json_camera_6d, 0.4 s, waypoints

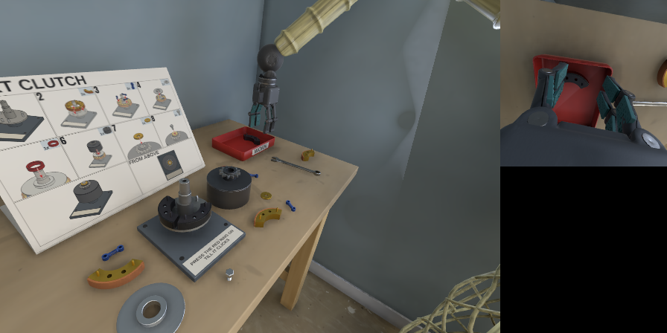R 43 -156 877, -10 86 50, 69 42 -58, 63. Camera 375, 10 -86 -50
{"arm": {"position": [0.043, -0.156, 0.877], "rotation": [0.715, -0.293, 0.635, 0.692, 0.422, -0.585], "gripper": 0.063}}

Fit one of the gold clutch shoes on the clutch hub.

{"arm": {"position": [0.113, -0.131, 0.852], "rotation": [0.985, 0.014, 0.171, 0.140, 0.515, -0.846], "gripper": 0.063}}
